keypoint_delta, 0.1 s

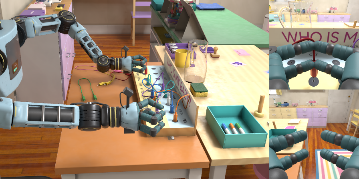R 102 471 838, 100 0 9, 9 -1 -100, 19, tips 19 -18 109, 19 18 109, -19 18 109, -19 -18 109. L 80 573 1540, 100 0 9, 9 0 -100, 0, tips 19 5 109, 19 -7 109, -19 -7 108, -19 7 108. Base. Camera 696, 1 42 91, 100 -2 0

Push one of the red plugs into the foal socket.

R500500500500500495499500504t500500500i500500500m500500500r500499500 L500505500t500495497i500507495m500504497r500496497 B500500500
